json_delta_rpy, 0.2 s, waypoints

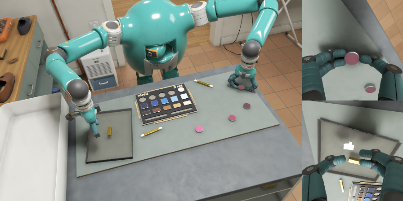R 554 -383 86, 0 0 -100, -99 -16 0, 27, tips 0 -23 129, 12 21 130, -12 22 130. L 459 316 8, 0 0 -100, 70 71 0, 26, tips 0 22 128, 12 -21 129, -12 -22 129. Base. Camera 1187 -213 877, -67 8 -74, 22 97 -10

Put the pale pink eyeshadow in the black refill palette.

{"right": {"position": {"x": 0.7, "y": 0.1, "z": -0.2}, "rotation": {"roll": -0.1, "pitch": 0.0, "yaw": -0.1}, "grip": 0.21, "thumb": {"thumb_x": 0.0, "thumb_y": 0.8, "thumb_z": 0.1}, "index": {"index_x": 0.0, "index_y": -0.6, "index_z": -0.2}, "middle": {"middle_x": 0.0, "middle_y": -0.1, "middle_z": -0.1}}, "left": {"position": {"x": 0.1, "y": 0.6, "z": -3.1}, "rotation": {"roll": 0.0, "pitch": 0.0, "yaw": -0.2}, "grip": 0.18, "thumb": {"thumb_x": 0.0, "thumb_y": -2.3, "thumb_z": -1.2}, "index": {"index_x": 0.0, "index_y": 2.1, "index_z": -0.6}, "middle": {"middle_x": 0.0, "middle_y": 2.1, "middle_z": -0.6}}, "base": {"forward": 0.1, "left": 0.0, "turn_left": 0.0}}
